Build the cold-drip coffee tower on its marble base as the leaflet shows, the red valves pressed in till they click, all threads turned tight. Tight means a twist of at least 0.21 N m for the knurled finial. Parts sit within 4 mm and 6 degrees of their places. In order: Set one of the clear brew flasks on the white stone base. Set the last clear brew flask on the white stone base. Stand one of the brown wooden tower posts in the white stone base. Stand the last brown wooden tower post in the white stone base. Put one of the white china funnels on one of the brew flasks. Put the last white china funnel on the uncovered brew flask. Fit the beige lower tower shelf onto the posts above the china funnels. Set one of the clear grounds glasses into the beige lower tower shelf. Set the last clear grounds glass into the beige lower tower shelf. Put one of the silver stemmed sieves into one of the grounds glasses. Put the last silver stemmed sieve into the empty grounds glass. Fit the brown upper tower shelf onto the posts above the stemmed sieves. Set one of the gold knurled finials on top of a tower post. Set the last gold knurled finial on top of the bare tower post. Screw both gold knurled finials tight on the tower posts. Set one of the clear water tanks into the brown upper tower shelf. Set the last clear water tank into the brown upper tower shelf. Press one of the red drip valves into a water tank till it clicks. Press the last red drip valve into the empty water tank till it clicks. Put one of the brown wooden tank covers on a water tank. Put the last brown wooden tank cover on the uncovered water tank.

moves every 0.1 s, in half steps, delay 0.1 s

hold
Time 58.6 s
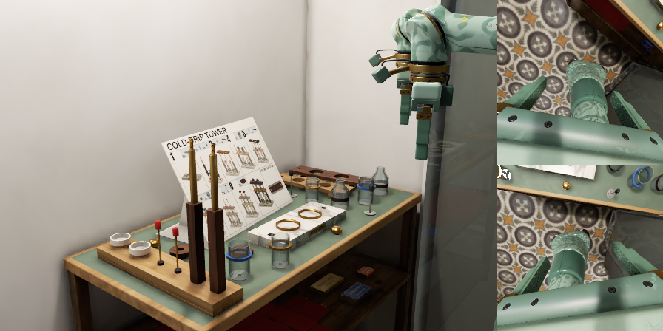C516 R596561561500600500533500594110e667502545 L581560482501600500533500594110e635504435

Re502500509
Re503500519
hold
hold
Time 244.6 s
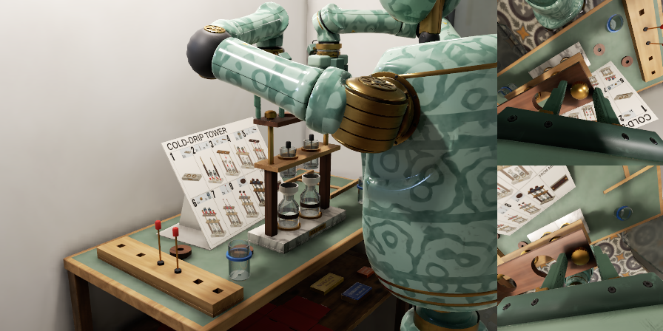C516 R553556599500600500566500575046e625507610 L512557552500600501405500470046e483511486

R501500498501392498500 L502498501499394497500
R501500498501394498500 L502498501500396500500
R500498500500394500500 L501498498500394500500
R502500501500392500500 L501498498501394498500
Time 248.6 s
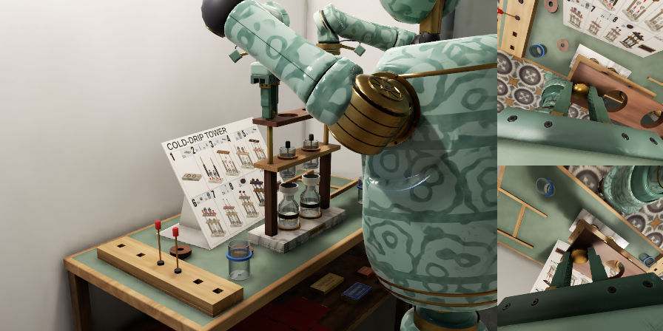C516 R553556599500600500493500400027e622520614 L512556552500600500563500578027e489497483

R501500498500610500500 L501502498501610503500
R501500498498610499500 L501502498499610502500
R501500498498610499500 L500502500499610502500
R501500498500608500500 L500502500499610502500
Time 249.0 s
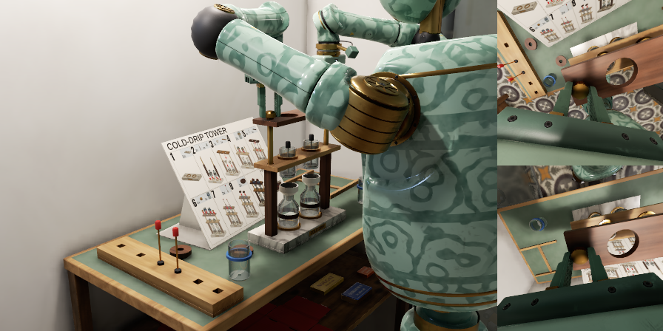C516 R553556599500600500429500429027e623516613 L512556552500600500598500517027e485504484

R501500498500610500500 L501502498501610503500
R501500498500610500500 L501502498501608503500
R501500498498610499500 L501502498501608503500
R500500500498610499500 L500504500501610503500e496546516
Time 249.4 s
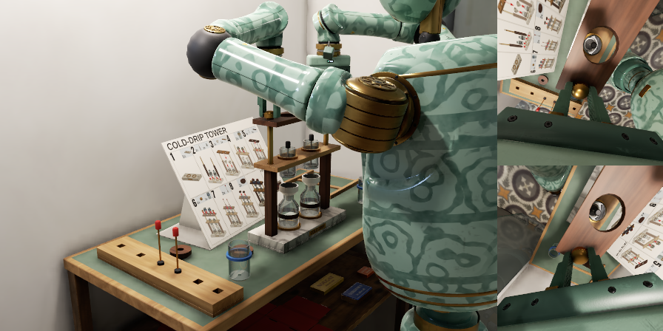C516 R553556599500600500400500502027e624510611 L512556552501600500581500441027e482513486

R500500500500608500500 L503504499501610503500
R501500498500608500500e502462483 L503504499501610503500
R501500498500610500500 L500504500501610503500
R500500500500610500500 L500504500502610501500e501520507
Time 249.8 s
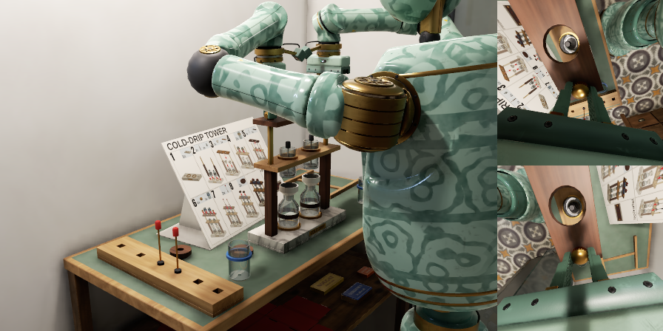C516 R553556599500600500440500580027e625501607 L512556552500600500504500400027e482524490

R500500500498610499500e499478488 L502504501502610501500e500504500
R500500500498610499500e500490496 L503504499502610501500e498502499
R501500498498610499500e499496497 L502504501502610501500e498500499
R500500500498610499500e501498498 L500504500502612501500e499498497
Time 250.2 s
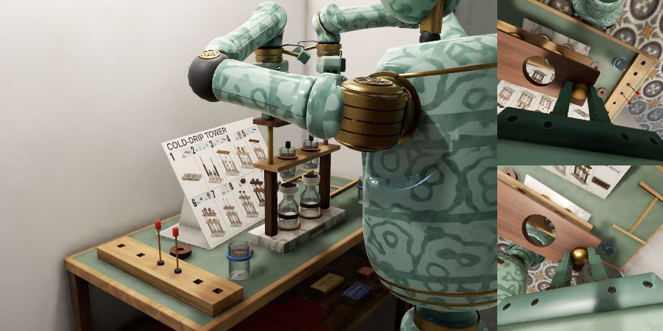C516 R553557599500600500506500600027e625498606 L512556552500600500438500421027e482525490

R499500497500612500500e500500500 L499504497502612501500e499502497
R498500499500612500500e501504503 L499504497502612501500e498504499
R498500499499612502500e502504501 L499504497501612503500e501504498
R500500500500612500500e503500499 L499502497502612501500e500504500
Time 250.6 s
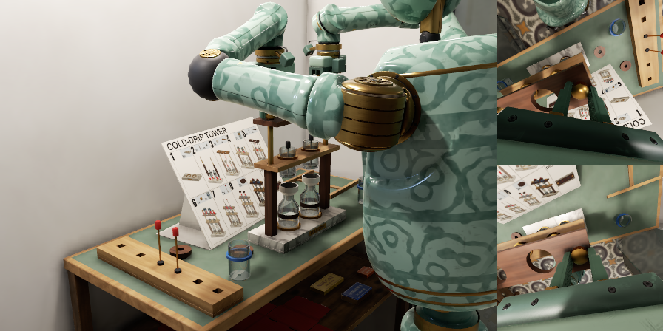C516 R553557599500600500576500565028e625498606 L512557552500600500401500490028e482524490

R501500498500614500500e503498499 L501502498500612500500e500504500
R500500500499614502500e502500501 L501502498499612502500e501508503
R502500501499612502500 L503502499500614504500
R502500501500610500500e500478487 L503502499499610502500
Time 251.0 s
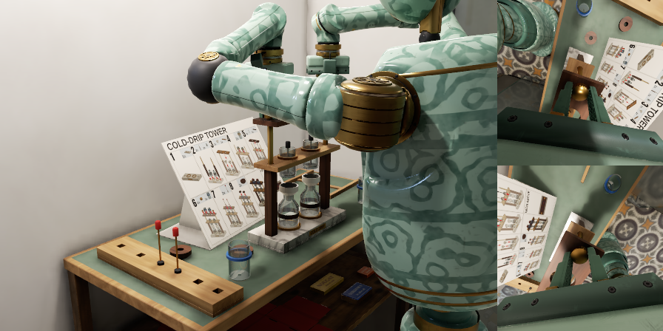C516 R553557599500600500600500491028e625498606 L512557552501600501424500564027e482525490

R501500498500576500500 L500502500499576502490
R500498500499534502500 L498502499501534503490
L501502498501508503490
hold
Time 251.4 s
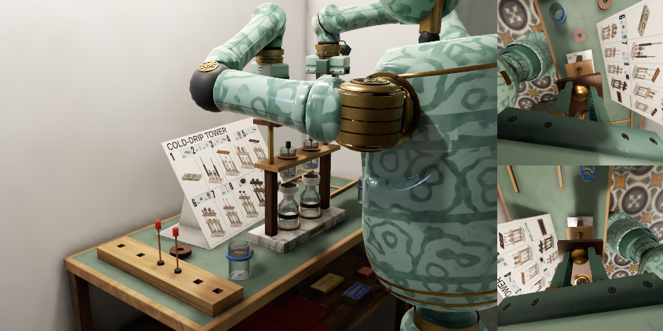C516 R553557599500600500586500449027e625495604 L512557552500600501459499591027e482530492

L500502500500500500500
hold
hold
R502498501501516498500 L503502499500514500500
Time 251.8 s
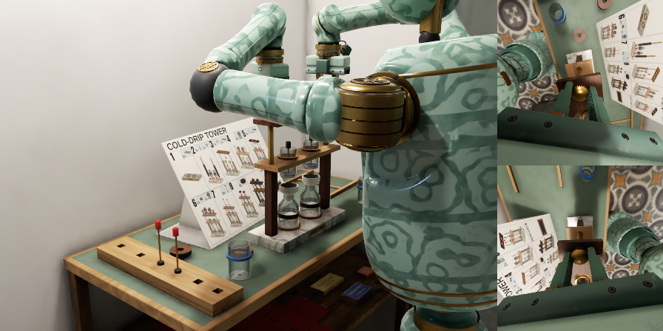C516 R553557599500600500586500449027e625495604 L512557552500600501459500591027e483530492

R502498501501528498500 L503502499500526500500
R501498498500522500500 L503502499500522500500
R501498498
hold
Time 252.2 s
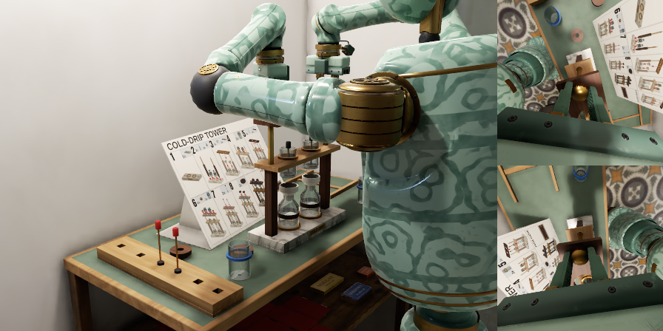C516 R553557599500600500579500439027e625493603 L512557552500600501470500596027e483531492

hold
R501498498500502500519 L500500500499502502519
hold
hold
L503500499
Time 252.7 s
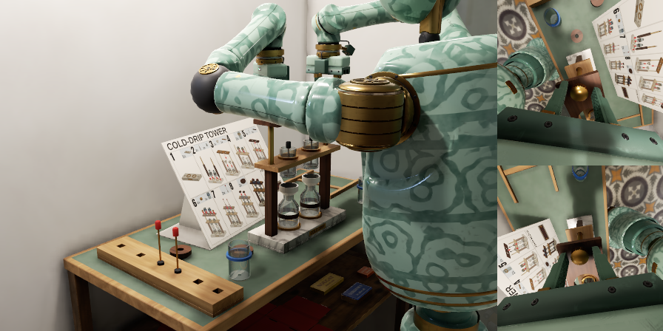C516 R553557599500600500579500438046e625493603 L512557552500600500471500596046e483531492

R500494500 L503494499
R500484500 L501484498
R503464499 L502464496500498500500
R505444498502498501500 L502444492501494498500
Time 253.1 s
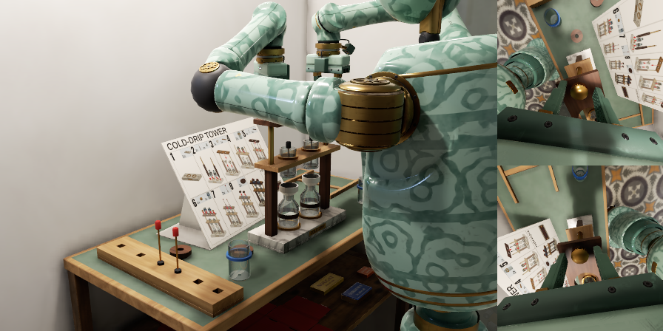C516 R553555599500600500578500438046e625492602 L512556552500600500472500596046e483530492

R515450506503492499500 L502442483501486498500
R530478520504482497500 L503456472500474500500
R540516532505476496500e532534521 L502478465500466500508
R543548538505474496500 L502494465500464500500
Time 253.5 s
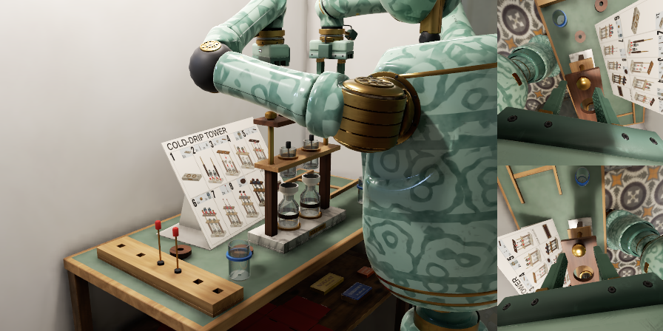C516 R557547602501600502584501445046e630493602 L512545548500600500458500591046e482518487

R546568542507472495500 L502506462500464500500
R550578547509468496500 L502512462498464499500
R554580548509466496528 L502512461499462497500
R555582549508466497500e555580520 L504514462500462500500
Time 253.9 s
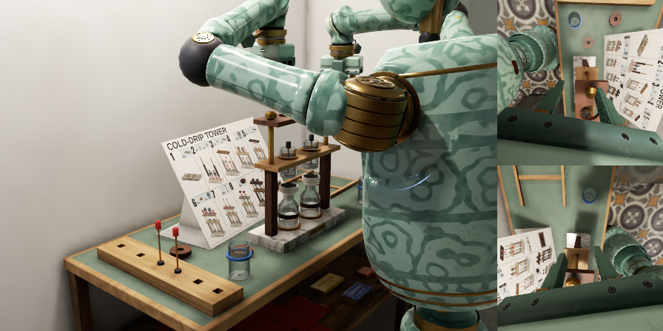C516 R566560610503600506592500462046e637502607 L512546541500600501438499579054e479516482

R557580550508466497500e558588514 L502516462500464500500
R561576552510464498500e562578503 L502516462498464499500
R557578550509466500500e562568494 L502516462499464497500
R552584543507470499500 L502516461500464500500
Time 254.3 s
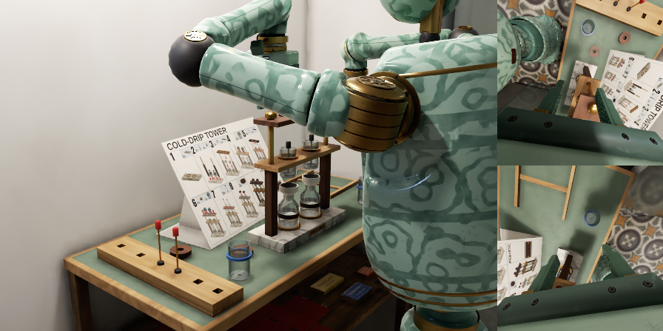C516 R578577621502599513599500487074e649519609 L513550533500600501419499559054e476515474

R544594532505478498500 L502518461500464500500
R535598520504484500500 L502516462498464499500
R524596510504490500500 L499516463498464499500
R516588504502494501500 L499516463500464500500
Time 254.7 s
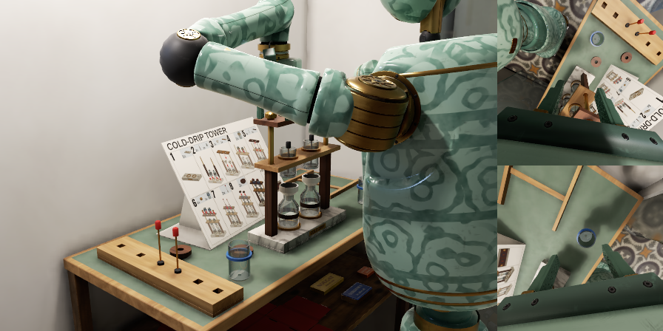C516 R587596628500599516600500505074e658530607 L513553525500600501406500535054e473514466

R509570500e500524500 L497516462500462500500
R505546498 L496516464499464497500
R503524499502500501500 L493516465499464497500
L491516466500464500500
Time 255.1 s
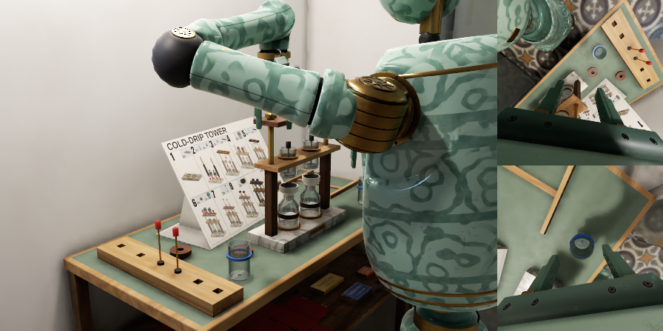C516 R590612629499599517600500507074e658535608 L513557518500600501400500509054e471514458

L485516468500464500500
L481516467498464499500
R500500500 L474516473498464499500
L465516477500466500500
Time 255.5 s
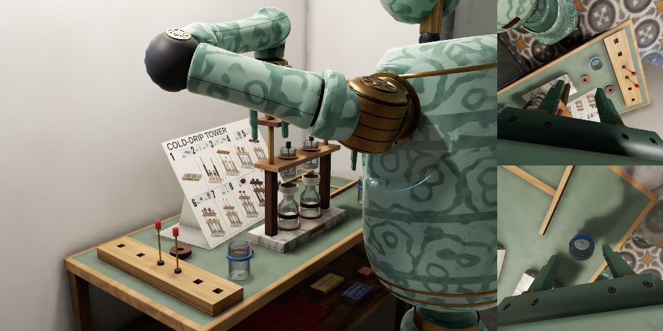C516 R590613629499598517600500508074e658535608 L509560511500600501402500482054e470514450

L457516482500470500500
L453518487500474500500
L461518493500482500500
L474520498499488502500
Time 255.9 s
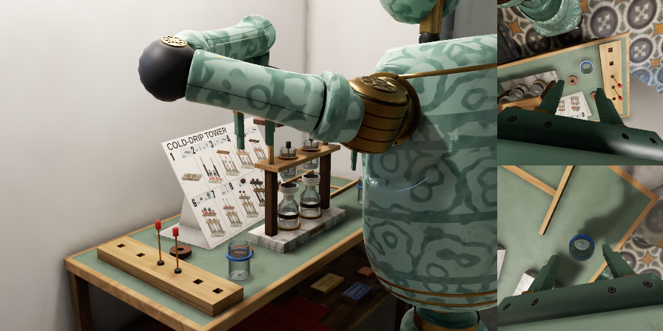C516 R590613629499598517600500508074e658535608 L501564507500600501408501460054e469517441

L488516498499494502500
hold
hold
hold
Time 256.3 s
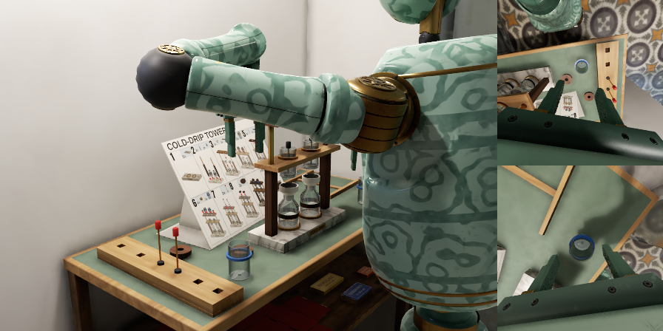C516 R590613629499598517600500508074e658535608 L497567507500600500411500455054e469520440

hold
hold
L502498501
hold
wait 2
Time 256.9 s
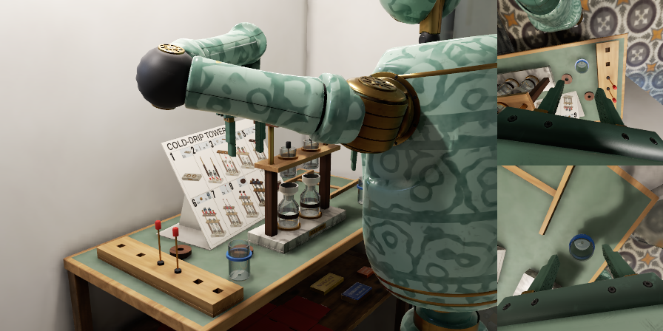C516 R590613629499598517600500508074e658535608 L497567507500600500411500455054e469519440

R501508498 L501496498500496500520
R502520501 L501496498498492499500
R504534502 L498502499496486498500
R502544501 L497510501497478496500
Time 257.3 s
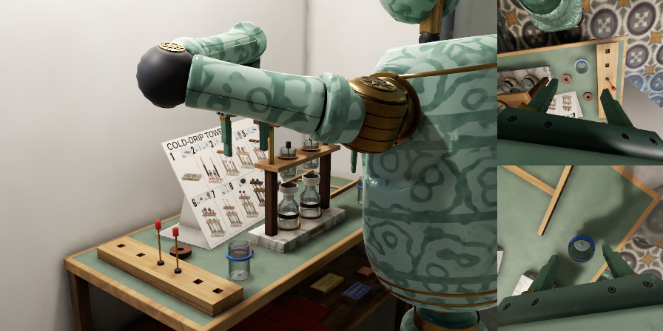C516 R590616629499598517600500507074e658535608 L497567507500600500412500452074e469519440

R500538500 L497520501496470495500
R501526498 L496526500494466495500
R503516499 L497528501494466495500
R500510500500500500460 L497530501496464495500
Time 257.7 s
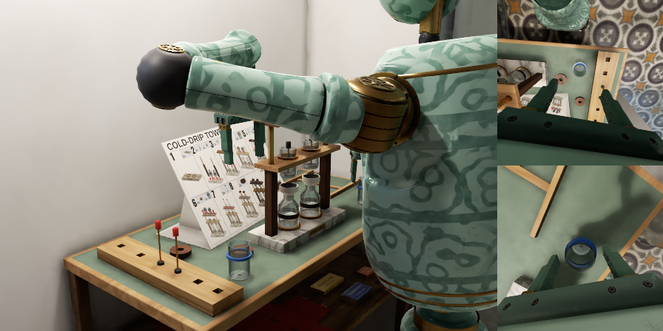C516 R590623629499598517600500507074e655537609 L497571507504600496425500434074e469520441

R501504498500500500460 L497532501496464495500
R501500498500500500460 L497532501497464494500
R500500500500502500490 L497532501497464494500
R500500500500500500490 L498532504497464494500
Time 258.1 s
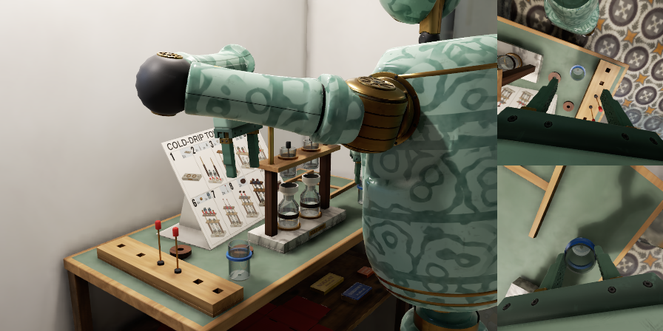C516 R590624629499598517600500507049e655537609 L496578507509599495445501416074e468522441

R500500500500500500490 L498532504497466494500
L498534504497466494500
L496532503499464493500
L496532503499464493500
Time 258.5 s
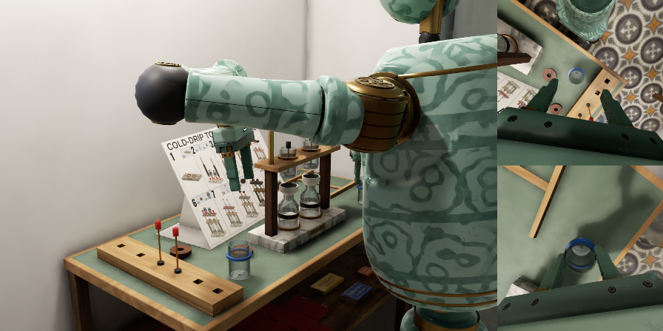C516 R590624629499599517600500507049e655537609 L496585508515599495469500405074e468526441

L496532503499464493500
L498532504499464493500
L498532504499464493500
L498532504502466492500
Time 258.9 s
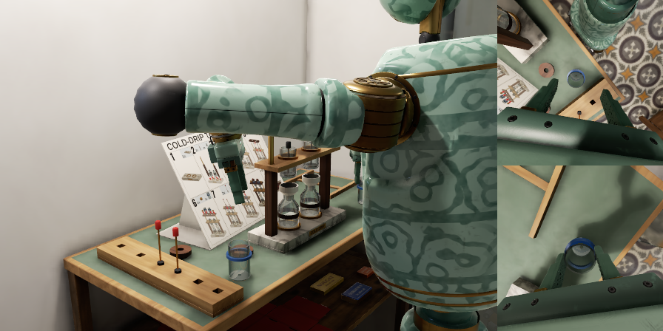C516 R590624629499599517600500507049e655537609 L495592509521598499495500400074e468530439

L495532504502466492500
L495532504502464492500
L497532505501464494500
L497532505502464492500
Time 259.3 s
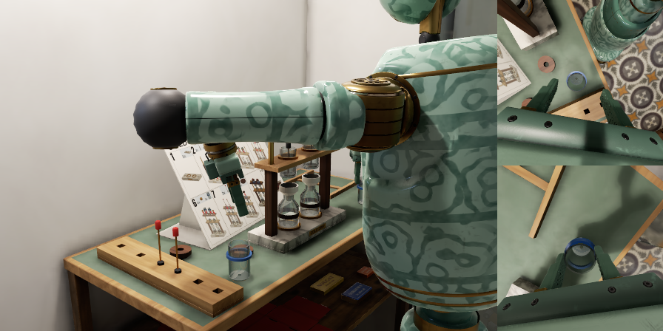C516 R590624629499599517600500507049e655537609 L494600510526596506522500402074e468534436

L495534504504464493500
L495536504504466493500
L497534505503470495500
L497532505505474496500
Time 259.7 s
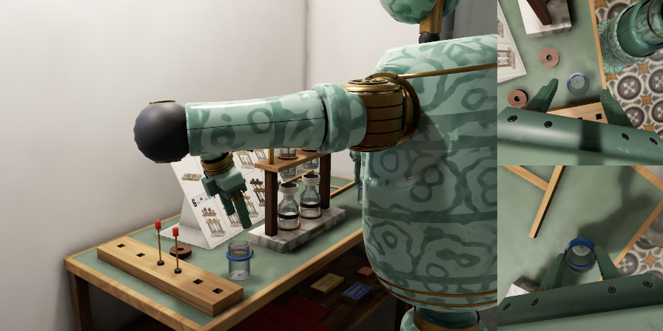C516 R590624629499598517600500507049e655537609 L494607511529595515546500411074e468539433

L496526503504482497500
L498518499501490498500
L500510500500494500500
hold
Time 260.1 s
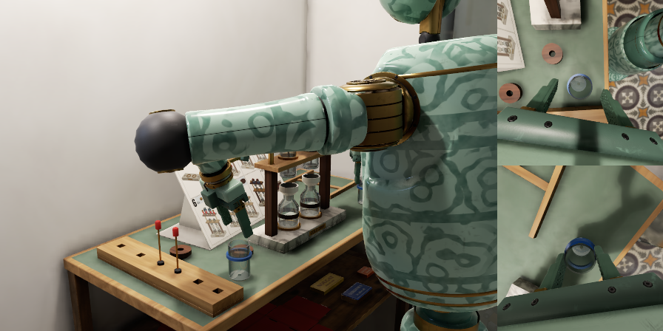C516 R590624629499598517600500507049e655537609 L493612512528594519556500417074e469542431

hold
hold
R501490498 L504508497
R501476498 L506518497
R502452496 L506534497500502500500e501510507
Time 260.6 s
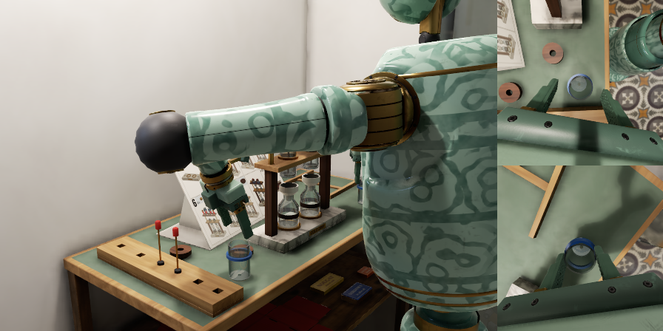C516 R590623629499599517600500507049e655537609 L493613512528594520556501417074e469543431

R501432494 L505544496
R499412488500498500500 L504540497
R499398481 L501528498
R498392474500496500500 L500516500
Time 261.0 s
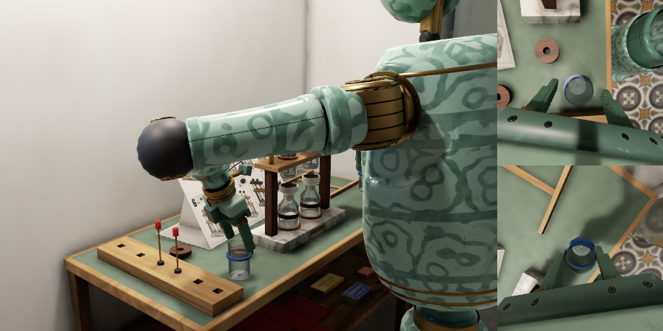C516 R590610628499598517600500508049e660535607 L494621511528594519556500417074e469546432

R496392469498492499500 L501510498500500500460
R494394463498490499500 L501504498500500500460
R492396455498486499500 L500500500500500500460
R490402445498482499500 L500500500500500500490
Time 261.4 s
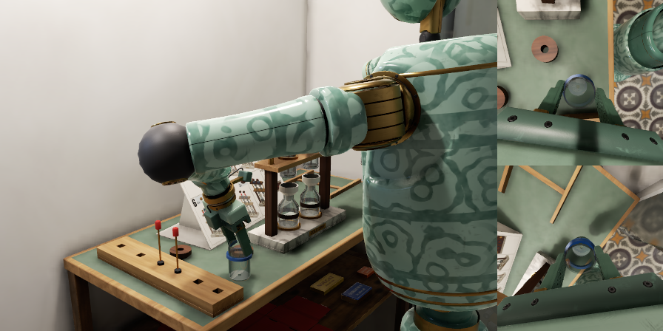C516 R589588622497599517599500513049e663532605 L494624511528594519556500417049e469547433

R488408437498478499500 L500500500500500500490
R484416426498474499500 L500500500500500500490
R480422417498470499500
R474426416498466499500e464446508
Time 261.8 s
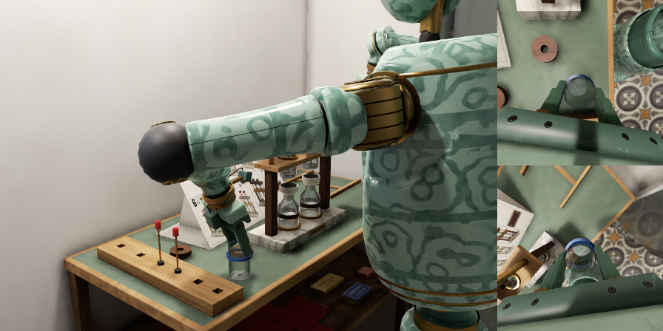C516 R587568609495599516596500528049e661527606 L494624511529594519556500417049e469547433

R466428419498462499500e455436508
R457428428498462499500e445430505
R447428436498462499500
R438432450498460499500
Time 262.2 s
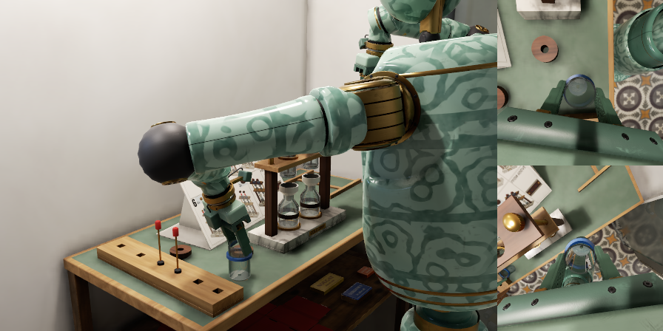C516 R580553592492599514586500552049e652515607 L494624511529594519556500417049e469547433

R430434461500460500500
R419438478499462502500
R410444491501462503500
R409456502501466503500
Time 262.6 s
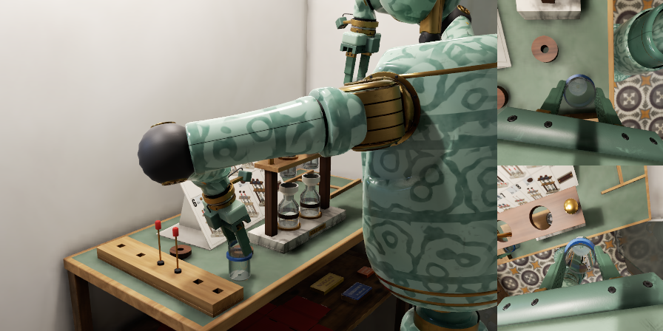C516 R566539584489599511568500573049e636502607 L494624511529594519556500417049e469547433

R413468507503468504500
R419490508503472504500
R430512504501478503500
R454524501501488503500
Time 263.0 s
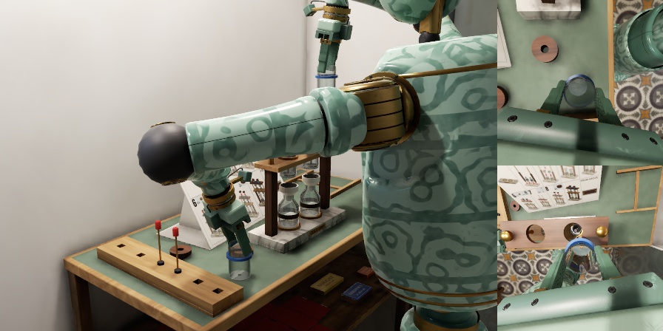C516 R547533585486599508549500587049e620499606 L494624511529594519556500417049e469547433

R479526501
R496516500501498503500
hold
hold
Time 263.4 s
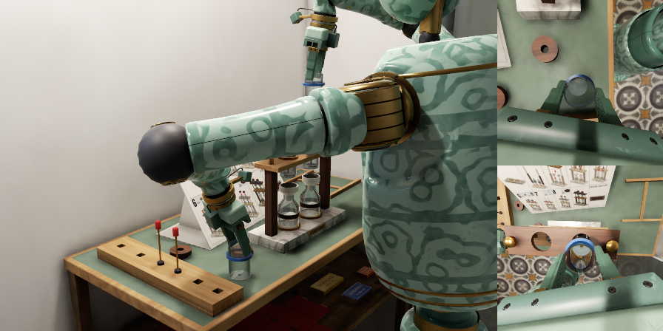C516 R541538585484598508543500590049e615503607 L494624511529594519556500417049e469547433

hold
R497504501
R496508503
R496512503
R500514500
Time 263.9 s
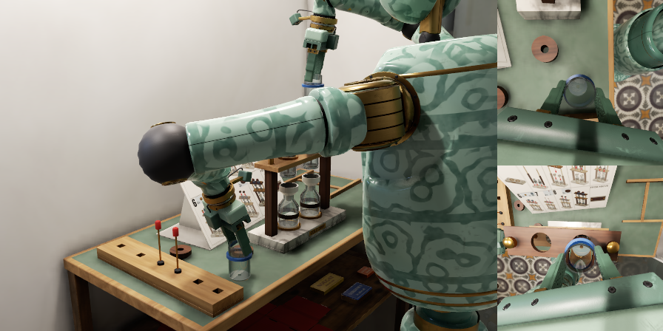C516 R541539586484598508543500590049e614503608 L494624511529594519556500417049e469547433

R501514498
R501518498
R500532500
R500548500
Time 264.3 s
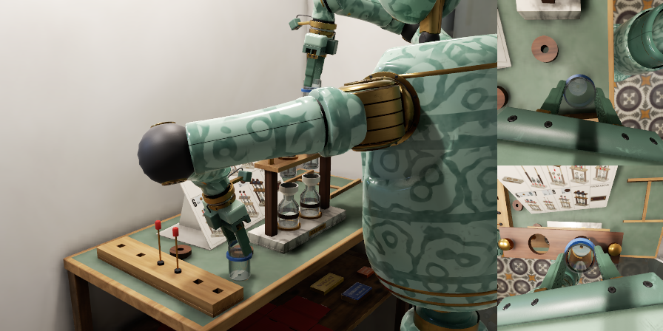C516 R540543586484598508543500590049e614506609 L494624511529594519556500417049e469547433

R500550500
R500542500e499530511
R500526500e498524508
R502514501
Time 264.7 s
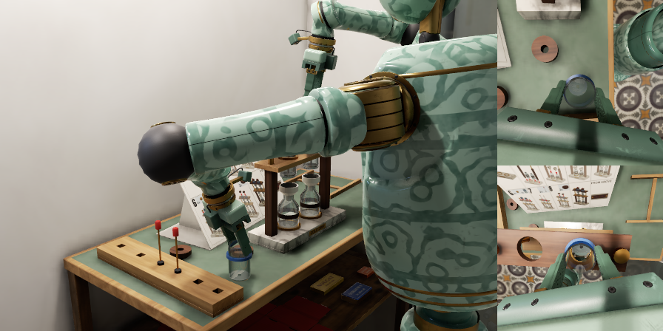C516 R540552586484598507543500590049e614511611 L494624511529594519556500417049e469547433

hold
R501500498
hold
hold
R501502498500500500522
